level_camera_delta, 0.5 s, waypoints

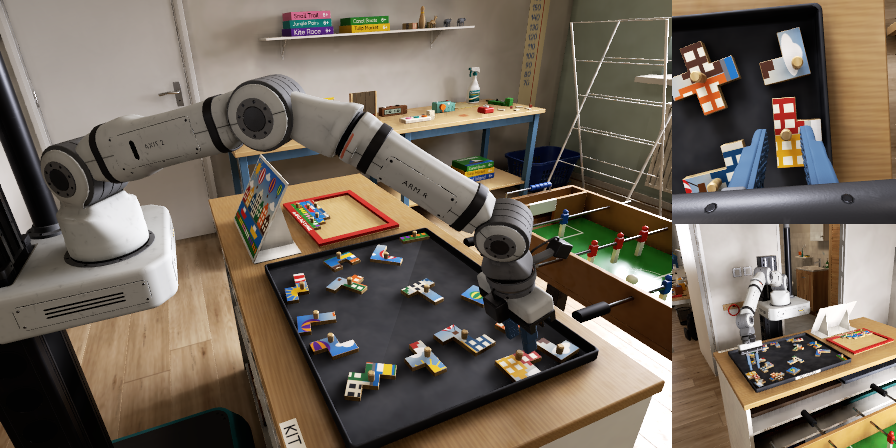R 281 478 544, 28 95 11, 37 0 -93, 28. Base. Camera 536, -2 42 91, 100 5 0

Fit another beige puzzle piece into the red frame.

R500526498500501499500
